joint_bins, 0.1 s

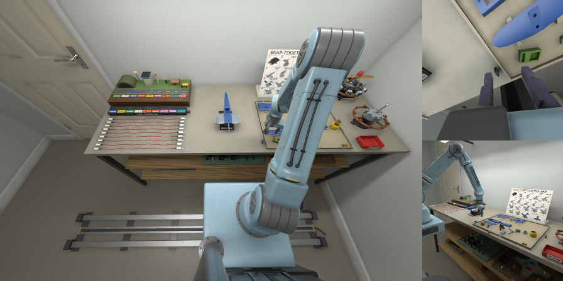R joints 15 39 -4 119 0 27 -10, 482 -136 79, 0 0 -100, -36 -93 0, 46. Torso joints 549. Base. Camera 9 184 722, 53 0 -85, -1 -100 0

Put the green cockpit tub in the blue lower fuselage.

134 130 127 129 130 125 126 163 128 128 128 128
